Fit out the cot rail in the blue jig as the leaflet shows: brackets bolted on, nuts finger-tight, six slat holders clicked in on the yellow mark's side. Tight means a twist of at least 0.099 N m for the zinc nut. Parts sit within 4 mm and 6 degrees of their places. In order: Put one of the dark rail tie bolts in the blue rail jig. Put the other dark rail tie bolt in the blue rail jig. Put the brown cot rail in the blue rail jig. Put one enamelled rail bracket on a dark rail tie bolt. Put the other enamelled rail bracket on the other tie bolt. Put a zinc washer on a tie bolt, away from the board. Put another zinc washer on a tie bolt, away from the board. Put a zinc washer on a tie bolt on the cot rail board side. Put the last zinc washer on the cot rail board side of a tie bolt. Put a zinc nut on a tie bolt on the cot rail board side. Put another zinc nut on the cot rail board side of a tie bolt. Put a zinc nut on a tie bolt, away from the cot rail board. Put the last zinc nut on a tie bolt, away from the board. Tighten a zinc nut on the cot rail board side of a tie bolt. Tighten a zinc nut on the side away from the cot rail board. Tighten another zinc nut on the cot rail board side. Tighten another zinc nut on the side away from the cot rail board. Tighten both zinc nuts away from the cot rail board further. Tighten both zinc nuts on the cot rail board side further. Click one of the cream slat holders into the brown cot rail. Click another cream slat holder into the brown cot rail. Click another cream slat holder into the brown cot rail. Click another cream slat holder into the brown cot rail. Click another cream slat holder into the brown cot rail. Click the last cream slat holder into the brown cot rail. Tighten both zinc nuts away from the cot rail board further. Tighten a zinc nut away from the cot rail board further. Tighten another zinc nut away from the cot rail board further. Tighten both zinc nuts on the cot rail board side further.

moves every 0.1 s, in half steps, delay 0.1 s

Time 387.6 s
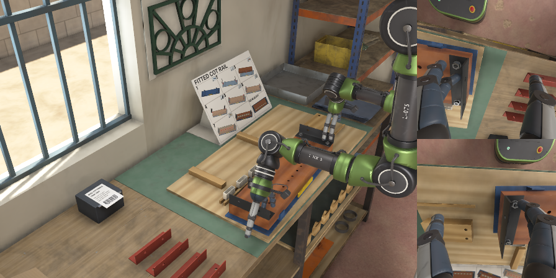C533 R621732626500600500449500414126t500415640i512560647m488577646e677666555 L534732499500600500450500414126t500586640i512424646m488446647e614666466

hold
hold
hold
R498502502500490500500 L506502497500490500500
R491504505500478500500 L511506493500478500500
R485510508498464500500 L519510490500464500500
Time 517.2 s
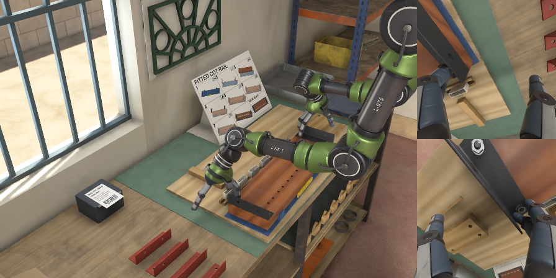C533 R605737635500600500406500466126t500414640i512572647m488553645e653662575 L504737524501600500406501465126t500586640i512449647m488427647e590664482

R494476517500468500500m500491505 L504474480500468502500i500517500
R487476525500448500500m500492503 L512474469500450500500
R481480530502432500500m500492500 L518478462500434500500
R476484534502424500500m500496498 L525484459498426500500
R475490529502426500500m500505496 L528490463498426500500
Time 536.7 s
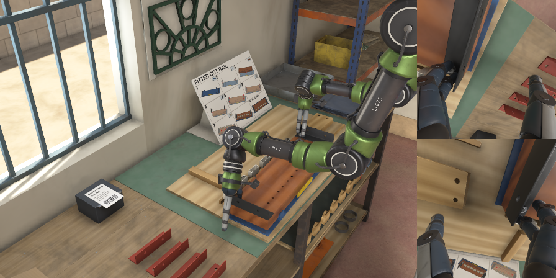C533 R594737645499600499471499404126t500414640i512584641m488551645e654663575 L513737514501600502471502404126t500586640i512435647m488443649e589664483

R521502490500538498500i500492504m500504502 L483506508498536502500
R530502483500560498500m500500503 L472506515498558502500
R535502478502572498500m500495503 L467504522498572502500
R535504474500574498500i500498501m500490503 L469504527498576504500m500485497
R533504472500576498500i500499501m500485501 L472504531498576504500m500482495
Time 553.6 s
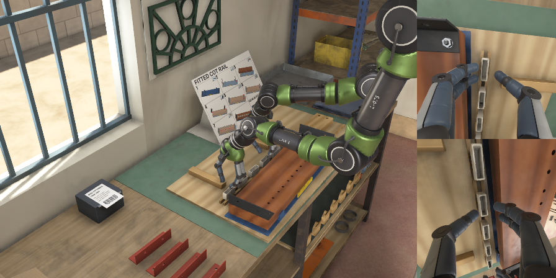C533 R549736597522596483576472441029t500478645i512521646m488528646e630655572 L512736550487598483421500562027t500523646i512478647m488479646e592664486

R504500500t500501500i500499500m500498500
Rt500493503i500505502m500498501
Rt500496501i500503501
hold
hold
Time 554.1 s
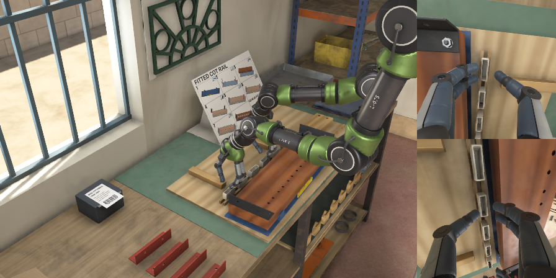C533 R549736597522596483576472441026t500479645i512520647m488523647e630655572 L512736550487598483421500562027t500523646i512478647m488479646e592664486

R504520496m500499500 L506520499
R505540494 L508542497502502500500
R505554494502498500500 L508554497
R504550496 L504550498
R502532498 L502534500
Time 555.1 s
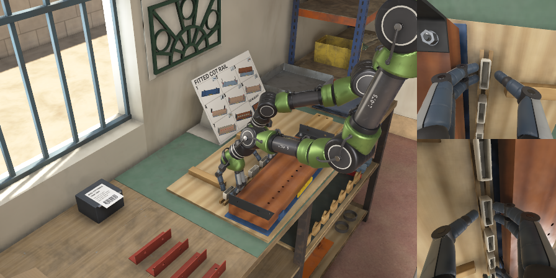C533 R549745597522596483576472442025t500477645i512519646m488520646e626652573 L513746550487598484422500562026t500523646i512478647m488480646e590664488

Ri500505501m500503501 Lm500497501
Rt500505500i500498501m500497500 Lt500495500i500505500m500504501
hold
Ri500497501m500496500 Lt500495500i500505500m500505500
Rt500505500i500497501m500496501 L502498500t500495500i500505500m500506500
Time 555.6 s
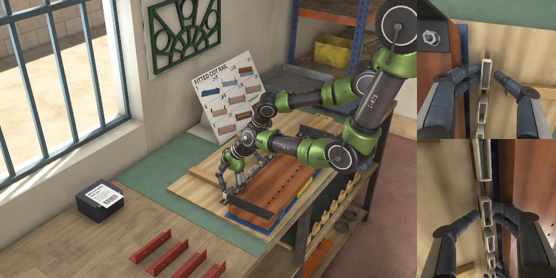C533 R549746596522596483576472442019t500480645i512516646m488517646e627652573 L513746550488598484422500562021t500520646i512481647m488482647e590664488

Rt500505500i500496501m500497501 Lt500495500i500505500m500506500
Rt500499500i500501500m500496500 Lt500495500i500505500m500503500
Rt500506498i500495498m500495498 Lt500498499i500501499
Rt500518492i500486494m500486494 Lt500487494i500510496m500512495
Rt500530484i500478490m500479490 Lt500475487i500519491m500521490
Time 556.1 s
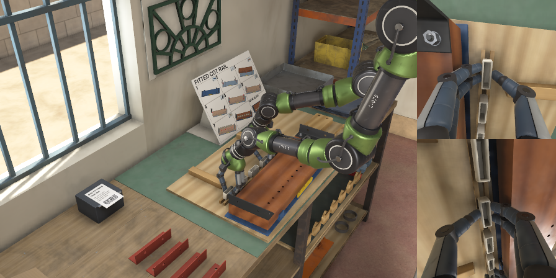C533 R550746596522596483576473442015t500482646i512514647m488514647e627653572 L513746550487598484422500562014t500516646i512485647m488486648e590664488

Rt500532481i500476488m500477488 Lt500468480i500526487m500528485
Rt500531482i500475488m500476488 Lt500470482
Rt500530483
hold
hold
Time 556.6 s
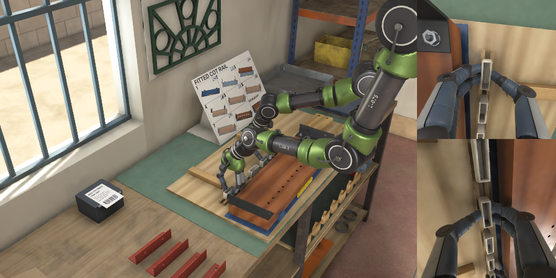C533 R550746596522596483576473441011t500485644i512513646m488513646e627653572 L513746550488598484422500562010t500513644i512486646m488486647e590664488

R504476496 L504472498
R509452493 L511448493
R527438479 L534434480500498500500
R551438459498498498500 L565440461500496498500
R577448440498496496500 L595454442498494496500
R595460426497496494500 L612464432497492494500
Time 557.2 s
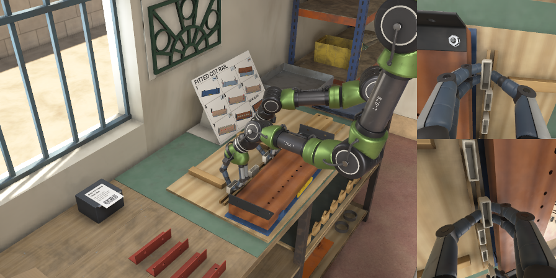C533 R553738593522596483576473442011t500485644i512513646m488513646e636657569 L518737547488598484421500562010t500513644i512486646m488486647e596665482

R608474418495494491500 L619474429495492493500
R617486413491494487500 L623482425493492491500
R595484428 L608482436493494493500t500473485i500527486m500528485
R570484448495496493500 L580486453495496493500
R540492470 L545494473
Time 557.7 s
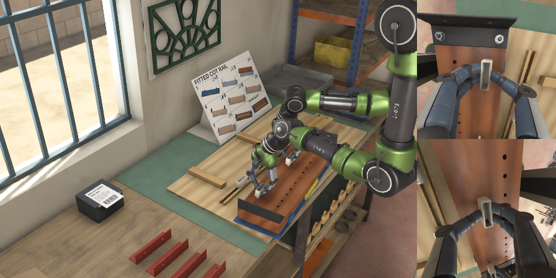C533 R573731578526595482578469445011t500485643i512513647m488514647e657665562 L541731533492598481418504557010t500513643i512485647m488486647e611666464

hold
hold
hold
hold
hold
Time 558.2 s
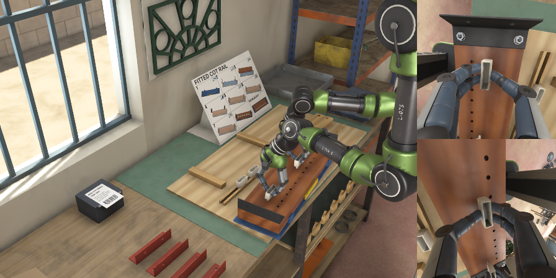C533 R577730575528594481577466447011t500485643i512513647m488514647e661665561 L546731530495598480418507557010t500513643i512485647m488486647e613665460

hold
hold
L504500500
hold
Lt500474486m500529484
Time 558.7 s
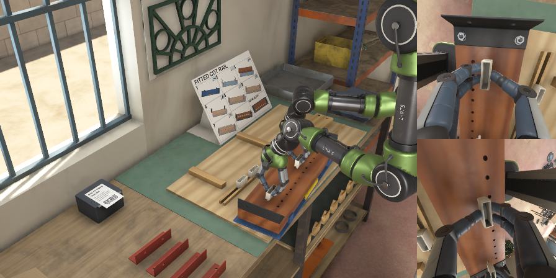C533 R578730574528594481578466447011t500485643i512513647m488514647e661665561 L547730530495598480418507556010t500513643i512485647m488486647e613665460

L502498498
hold
hold
hold
R502502496504504502500 L500500500496500496500
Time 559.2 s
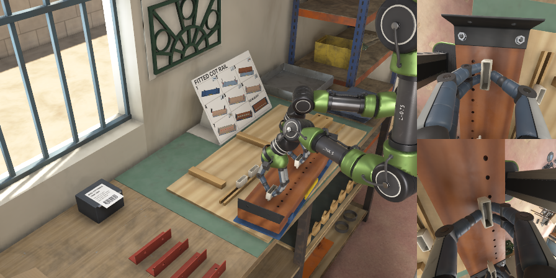C533 R578730574528594481578466447011t500485643i512513647m488514647e661665561 L547730530495598480418507556010t500513643i512485647m488486647e613665460

R503506494508510503500 L498502500495500489500
R503508494508510503500 L496504500494500485500
R502510496 L496504500494500485500
R502512498 L498506500495500489500
R502514498 L500508498
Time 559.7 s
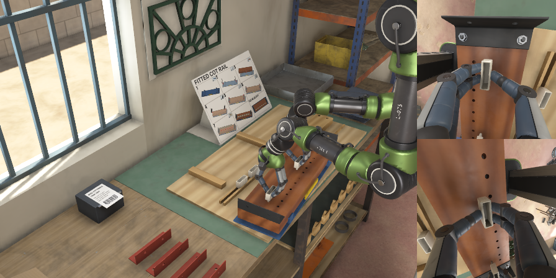C533 R578732574526595483575469442011t500485643i512513647m488514647e662665560 L547731530502597476419516556010t500513643i512485647m488486647e611666464

R502514500 L502510498
R502514498 L502512498t500474487i500528485m500530483
R504514498 L502514500
R504514498 L500516500
hold
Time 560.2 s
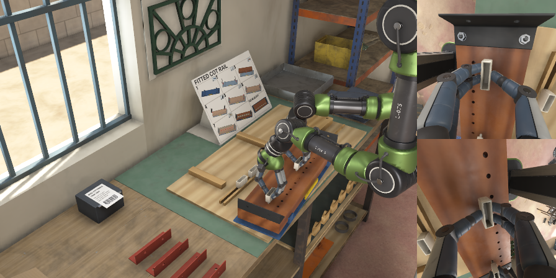C533 R578733574525595483575470442010t500486643i512514647m488514646e661665560 L547733530504597476419517556010t500513644i512486646m488487647e610666465

hold
Rt500528485i500473486 L502514498
Lt500471483i500525488m500527486
hold
hold
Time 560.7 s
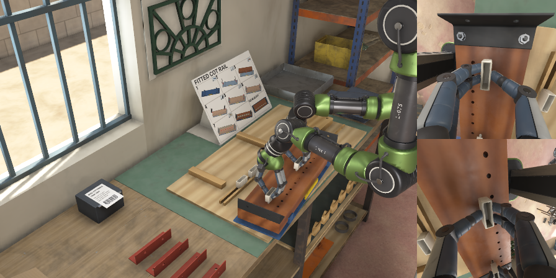C533 R577733574525595483575470442010t500487643i512514647m488515646e661665560 L546733530503597476419517556010t500513643i512485646m488486647e610666465

R504500498 L502500498
R504488498 L502488498
R504480498 L502478498
R504474498 L502474498
R504480498 L504478498
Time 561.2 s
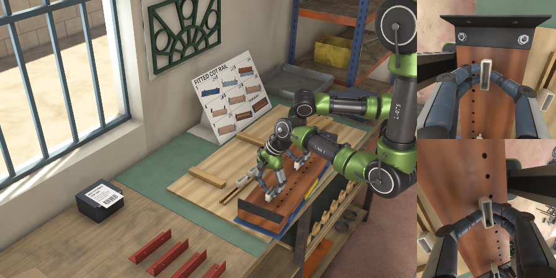C533 R578731574526595483575469442010t500486643i512514647m488514647e662666560 L546731530504597475419518556010t500512643i512485646m488486647e610666465

hold
hold
Lt500473485
hold
L500500500
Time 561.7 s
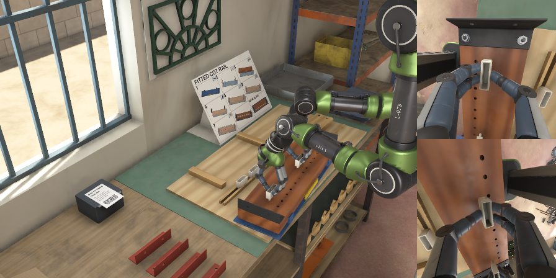C533 R578729574526595483575469442010t500486643i512514647m488514647e662666560 L547729530504597475419517556010t500513643i512485646m488486647e611666465

hold
hold
L500500498
hold
L500500500
hold
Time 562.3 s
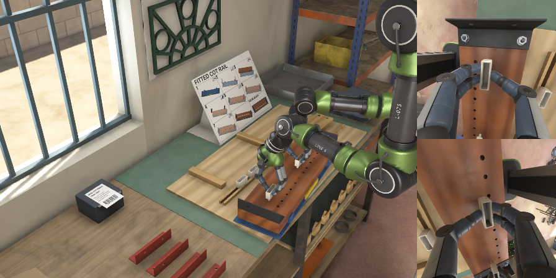C533 R578729574526595483575469442010t500486643i512514647m488514647e662666560 L546730529504597475419517556010t500513643i512485646m488486647e611666465

hold
hold
R502506498502498502500 L504506498502500500500
R502512498504498504500 L504512496504500502500
R502514498 L504516496
R502512498504500502500 L502514498504500502500
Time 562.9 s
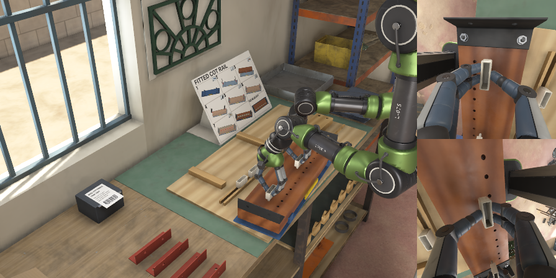C533 R578730574525596484576471442010t500486643i512514647m488514647e663666560 L547731530504597476419517556010t500513643i512485646m488486647e611666464

R502512500 L502512498
R502514500 L502514498
R502516500 L502516498
R500514500 L502516500
R502516498 L502516498
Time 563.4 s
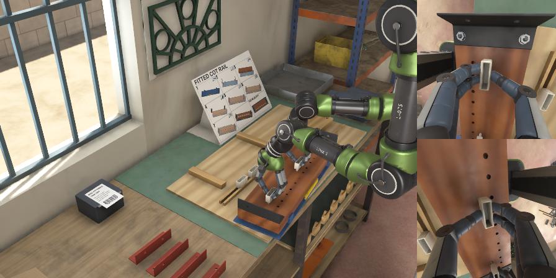C533 R578733574524596486576472442010t500486643i512514647m488514646e663666560 L547733529503597478419515556010t500512643i512485646m488486647e611666464

hold
hold
Ri500474487
R502514498
hold
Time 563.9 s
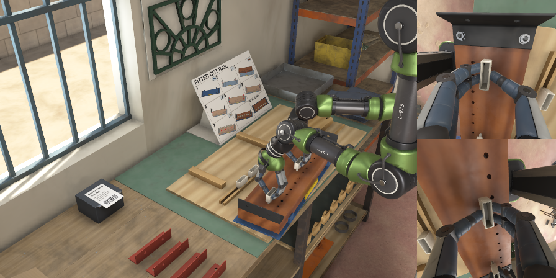C533 R578733574523596486576473442010t500487643i512514647m488515646e663665560 L547733529502598478419515556010t500512643i512485646m488486647e611666464

R502506498 L502508498
R502494498 L502494498
R502484498 L502484498
R502478498 L502476498
R502476498 L502476498
hold
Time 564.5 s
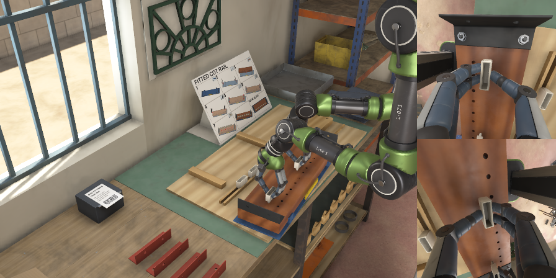C533 R578732574524596486576472442010t500487643i512514647m488514646e663666560 L546732530503597478419515556010t500513643i512485646m488486647e612666463

hold
L502498500
hold
hold
hold
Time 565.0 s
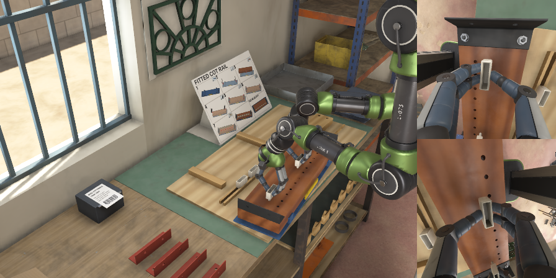C533 R578730574524596486576472442010t500487643i512514647m488514646e664666560 L547730529503597478419515556010t500513643i512485646m488486647e612666463

hold
R500504500500500502500 L500506498
R500510502502500502500 L500512500
R500514502 L498514500500500498500
R500514502 L500512500
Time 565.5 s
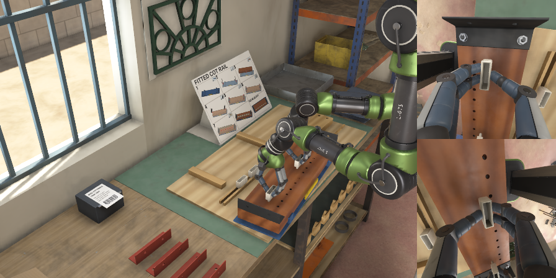C533 R578731574523596486576473441010t500487643i512514647m488514646e664666560 L547731529503597478419515556010t500513643i512485646m488486647e612666464

R500514500 L500512500
R502514498 L502514500
R502514498500500502500 L502516500t500472484m500527487
R502514498 L502516500
R502516498 L502516498
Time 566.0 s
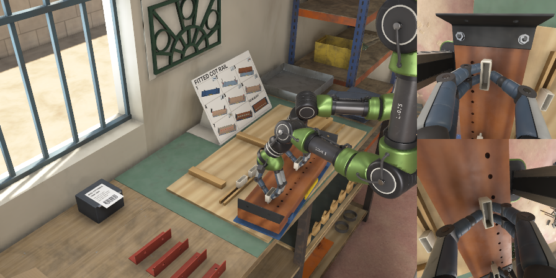C533 R577733574523596486577474441010t500487643i512514647m488515646e663666560 L546733530503597478419516556010t500512643i512485646m488486647e611666464

hold
hold
hold
R502500498 L502502498
R502488498 L502488498
